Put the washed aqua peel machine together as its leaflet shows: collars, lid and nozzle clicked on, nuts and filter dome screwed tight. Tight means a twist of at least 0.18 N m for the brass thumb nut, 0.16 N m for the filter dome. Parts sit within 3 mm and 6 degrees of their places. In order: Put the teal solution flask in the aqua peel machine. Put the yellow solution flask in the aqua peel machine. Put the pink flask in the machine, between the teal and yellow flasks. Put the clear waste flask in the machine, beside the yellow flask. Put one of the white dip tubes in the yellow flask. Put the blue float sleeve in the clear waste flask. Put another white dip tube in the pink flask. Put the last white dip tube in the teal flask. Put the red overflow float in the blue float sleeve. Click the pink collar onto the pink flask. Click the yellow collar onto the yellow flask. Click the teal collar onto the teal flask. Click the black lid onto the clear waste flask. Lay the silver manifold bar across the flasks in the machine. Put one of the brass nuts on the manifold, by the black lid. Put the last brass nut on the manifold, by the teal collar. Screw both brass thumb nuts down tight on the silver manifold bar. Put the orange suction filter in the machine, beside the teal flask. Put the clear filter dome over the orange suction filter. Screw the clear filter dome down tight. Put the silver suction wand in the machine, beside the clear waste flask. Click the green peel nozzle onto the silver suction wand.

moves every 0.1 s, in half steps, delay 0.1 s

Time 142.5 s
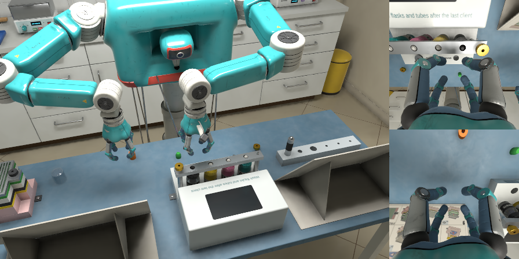C539 R440666424499600502586502449042t500472623i527500623m500528623r473500622e371604429 L499657420500600499449499414044t500528623i528500623m500472623r472500623e565597454

R597466470 L576534564
R598468467 L576536564
R599472469 L576538564
R595482471 L576540564502500499500
R585494474 L576540564
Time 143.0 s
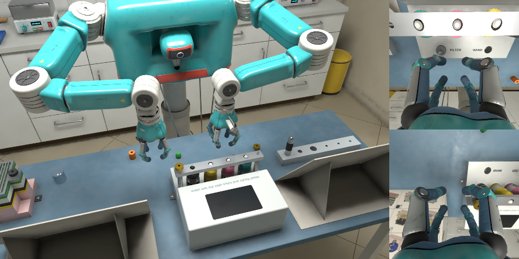C539 R470657415499600502586502449043t500472623i528500623m500528623r471500623e398603419 L522668440500600499449499414044t500528623i528500623m500472623r471500623e589601465

R564506480 L573540563
R537516490 L573542563
R516518496 L573546563
R504508500 L573546561502500499500
L564548554
